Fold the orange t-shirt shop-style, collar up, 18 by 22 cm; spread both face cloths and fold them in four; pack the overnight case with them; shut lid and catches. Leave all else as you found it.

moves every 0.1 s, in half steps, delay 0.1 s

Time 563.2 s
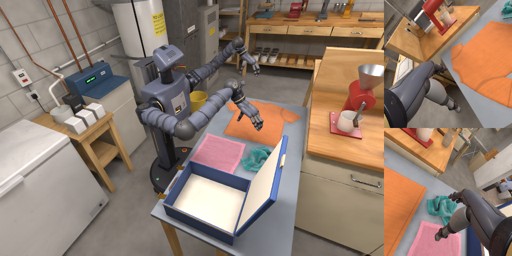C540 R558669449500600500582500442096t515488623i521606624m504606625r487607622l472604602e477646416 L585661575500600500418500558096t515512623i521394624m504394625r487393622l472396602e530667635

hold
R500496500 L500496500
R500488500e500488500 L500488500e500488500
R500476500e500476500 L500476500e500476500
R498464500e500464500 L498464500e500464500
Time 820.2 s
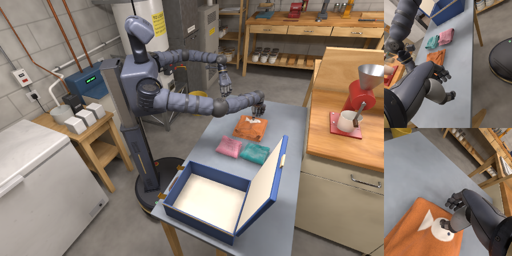C540 R585708511495599491546511588038t515521624i521573625m504574625r487574622l473576609e517639446 L536682550500600505488495599035t515478624i521428625m504428625r488428622l472426609e474634619

R498510500
R500510500
R500510500
R500510500
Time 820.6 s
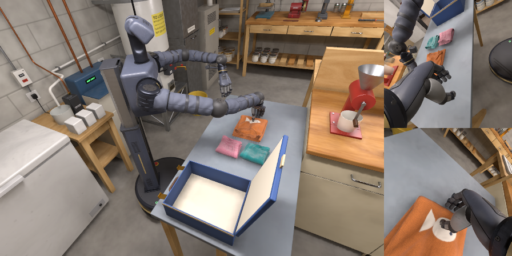C540 R585710511495599490545511588038t515521624i521573625m504573625r487573622l473576609e517641447 L536682550500600505488495599035t515478624i521428625m504428625r488428622l472426609e474634619

R500508500r500498500l500497500
R500508498t500505500i500498500m500499500r500495500l500494500
Rt500503500i500497500m500497500r500498500l500498500
R498506496t500504500i500499500m500499500r500496500l500497500
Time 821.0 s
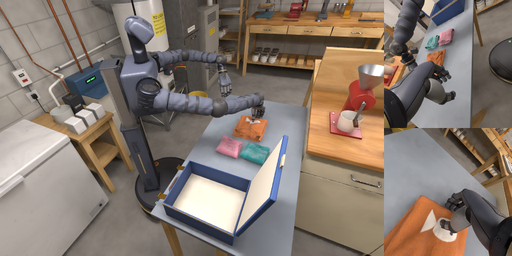C540 R585711511495599490546511588037t515521624i521573625m504573625r487571622l473573609e517641448 L536682550500600505488495599035t515478624i521428625m504428625r488428622l472426609e474634619

Ri500498500m500497500r500499500l500500501
R500506496t501504500m500499500r500496500l500496500
R500506496t501508499i500496500m500498500
R499506494500502500500t501501500i501500500m499500500
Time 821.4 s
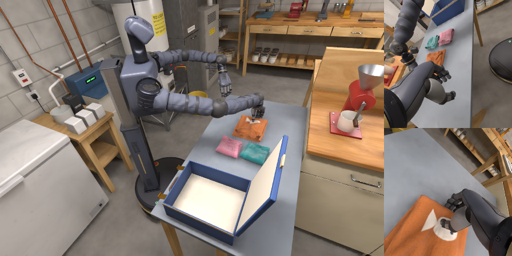C540 R584711511495599490546511588032t514523624i521570625m504570625r487568622l473571610e517641447 L536682550500600505488495599035t515478624i521428625m504428625r488428622l472426609e474634619

Rt501505499i500498500m500498500r500498500l500498500
R500508498498500500500t501509498i500496499m500497499r500498500l500498500
R498508496t501511498i499494499
Rm500497499r500498500
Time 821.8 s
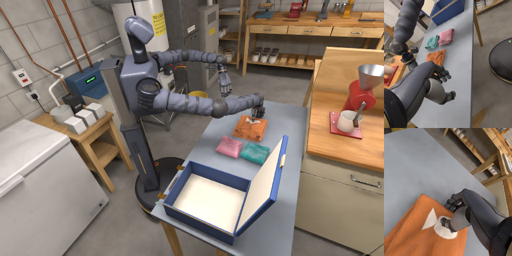C540 R584711510495599489546512588025t515527624i521566625m504568625r487565622l473567609e517641447 L536682550500600505488495599035t515478624i521428625m504428625r488428622l472426609e474634619

Rt501508498m500498500l500498500
R500506498500500502500t501507498i500498499m500498500r500498500
R498506498t501506499i500498500m500498500r500498500l500498500
R498506498
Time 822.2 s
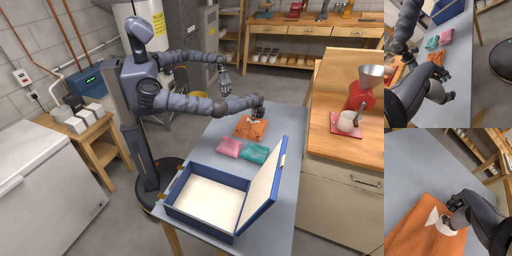C540 R584711509494599488546513588016t515533622i520563624m504565624r487564622l472565609e517641446 L536682550500600505488495599035t515478624i521428625m504428625r488428622l472426609e474634619

R498506496498500500500r500498500l500499500
Rt501505499i500498500m500498500r500498500l500498500
Rr500497500l500498500
R500506498498500502500t500504499i500498499m500497500l500498500
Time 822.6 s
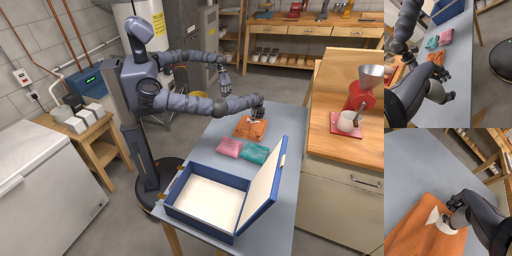C540 R584711509494599488546514588012t516536622i520561624m504564624r487562622l472563609e517641446 L536682550500600505488495599035t515478624i521428625m504428625r488428622l472426609e474634619

R498506496t500505499i500498499l500498500
Rr500498499
hold
Ri500498500m500499500
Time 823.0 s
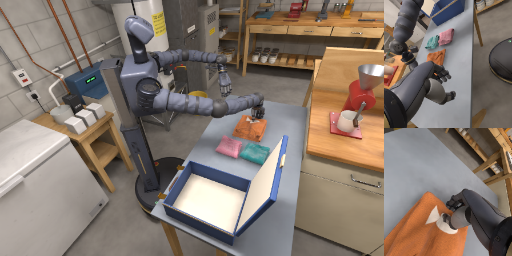C540 R583711508493599487546515588008t515537622i520560624m504562624r487560622l472561609e517641446 L536682550500600505488495599035t515478624i521428625m504428625r488428622l472426609e474634619

Rt501504499r500499500
Rm500498500l500499500
Ri500498500r500498500
hold
Rt501505499l500499500
Ri500498499m500498499
Rr500499500l500499500
Rr500498500
Ri500498500
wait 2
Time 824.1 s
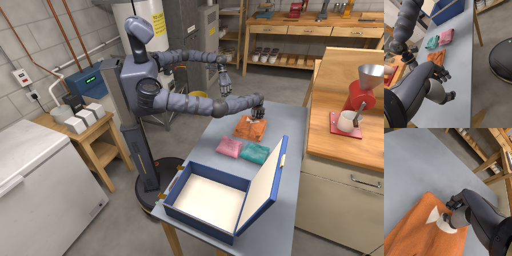C540 R583711508493599487546515588005t515538622i520558624m504560624r487556622l472559609e517641446 L536682550500600505488495599035t515478624i521428625m504428625r488428622l472426609e474634619

Rt501505499l500499500
Rm500498500
R500504500
R500498498t501506499i500497500r500499500
R500492498i500497499l500499500
R498486496m500498499r500498500
R497482494502500500500t500506498i500496499m500497499r500498500l500498500
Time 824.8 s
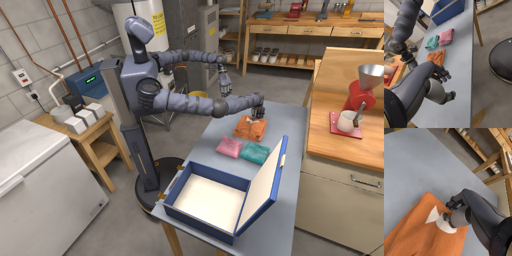C540 R583710508493599487546515588004t516540623i521557625m504559625r487556622l472558609e517640445 L536682550500600505488495599035t515478624i521428625m504428625r488428622l472426609e474634619

R497480492
R495480494502500498500
R497480494502500498500r500499500
R497480494t500506498m500497499
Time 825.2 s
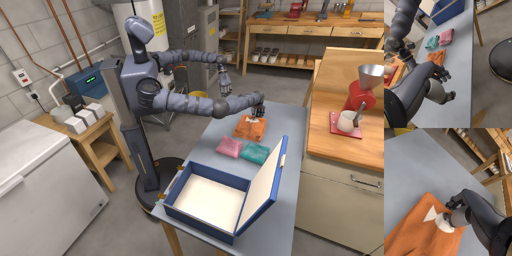C540 R583706507494599488546514588002t516540623i521557625m504558624r487554622l472556609e518638441 L536682550500600505488495599035t515478624i521428625m504428625r488428622l472426609e474634619

R497478492502500500500
R495478493502500500500i500496498
R493478491502500500500l501499500e501484478
R495476489502500500500r500499500e499480474
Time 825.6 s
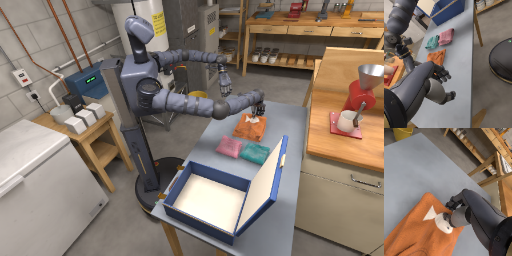C540 R582702506494599489546512588002t516540623i521557625m504558624r487554622l472556609e518636437 L536682550500600505488495599035t515478624i521428625m504428625r488428622l472426609e474634619

R495474489504500498500
R493474489
R495474491502500500500
R495474491502500500500
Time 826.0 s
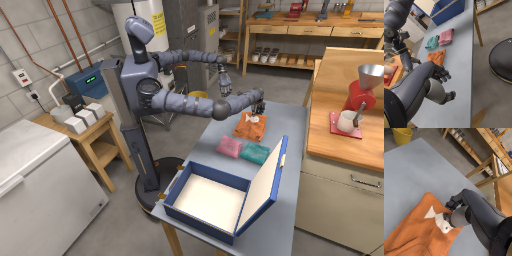C540 R581697503496599491546510588002t516540623i521557624m504558624r487553622l473555609e518633431 L536682550500600505488495599035t515478624i521428625m504428625r488428622l472426609e474634619

R493474489504500500500
R494474487
R495474489502500500500
R495480493
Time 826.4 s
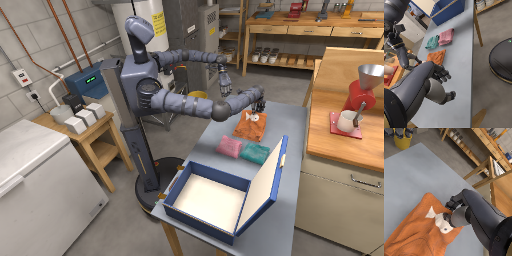C540 R580691501496600493546508588002t516540623i521557624m504558624r487553622l473555609e517631426 L536682550500600505488495599035t515478624i521428625m504428625r488428622l472426609e474634619

hold
hold
hold
hold
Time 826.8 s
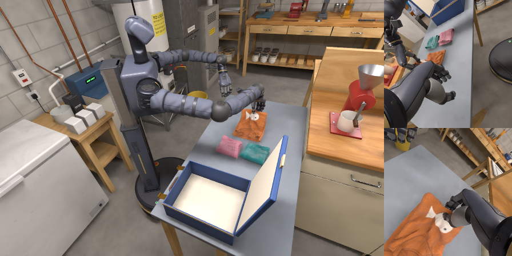C540 R579689500496600493546508588002t516540623i521557624m504558624r487553622l473555609e517630425 L536682550500600505488495599035t515478624i521428625m504428625r488428622l472426609e474634619

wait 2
R500500500502500498500
hold
R500498500500500500500
hold
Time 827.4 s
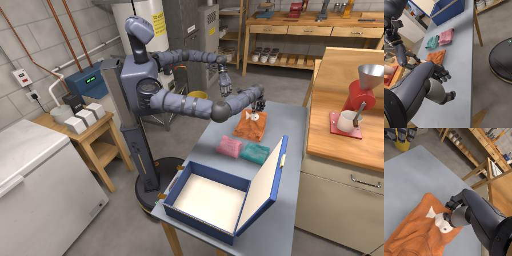C540 R579689500497600494546507588002t516540623i521557624m504558624r487553622l473555609e517630424 L536682550500600505488495599035t515478624i521428625m504428625r488428622l472426609e474634619

hold
hold
hold
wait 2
R495488493
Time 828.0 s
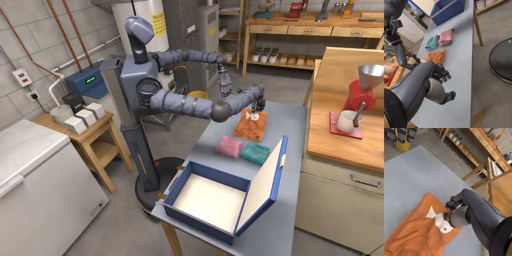C540 R579689500497600494546507588002t516540623i521557624m504558624r487553622l473555609e517630424 L536682550500600505488495599035t515478624i521428625m504428625r488428622l472426609e474634619

R492476485
R490470481502500498500
R490470481
R490470481502500500500
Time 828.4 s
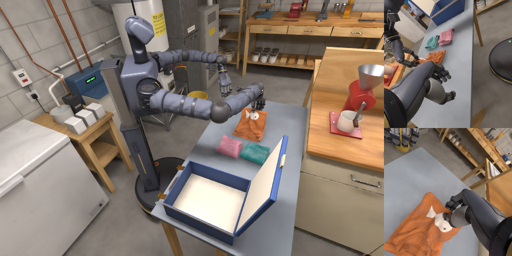C540 R577684497498600494546506588002t516540623i521557624m504558624r487553622l473555609e516628421 L536682550500600505488495599035t515478624i521428625m504428625r488428622l472426609e474634619

R490470481
R490470483502500500500
R490470483e494480479
R490470483
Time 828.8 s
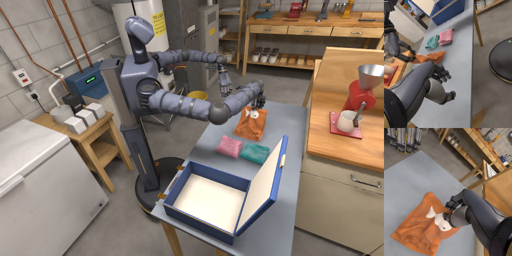C540 R576678493498600496546505589002t516540623i521557624m504557624r487553622l473555609e514626415 L536682550500600505488495599035t515478624i521428625m504428625r488428622l472426609e474634619

R490470481502500500500
R490470481
R490468483
R490468483502502500500
